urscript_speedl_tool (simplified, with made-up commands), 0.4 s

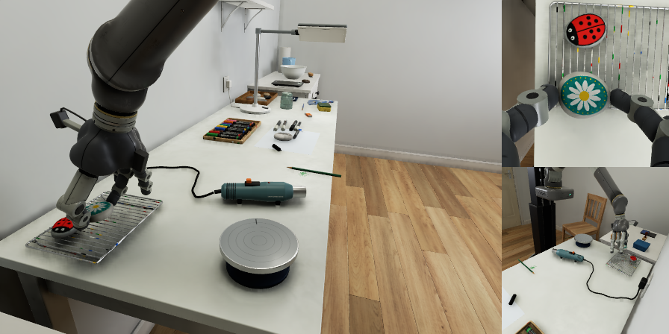R -265 295 461, -35 93 12, 28 -2 96, 53, tips 0 -40 176, 30 96 176, 0 36 178, -30 102 173. Camera 388, 1 41 91, 100 -3 0

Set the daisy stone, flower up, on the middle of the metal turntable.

speedl(in_tool([-0.164, 0.037, -0.132, -0.01, -0.10, 0.04]), a=5)
rq_move(191)
set_thumb([0.000, 0.000, 0.000])
set_index([0.000, -0.004, 0.001])
set_middle([0.000, 0.000, 0.000])
set_ring([0.000, -0.004, 0.002])
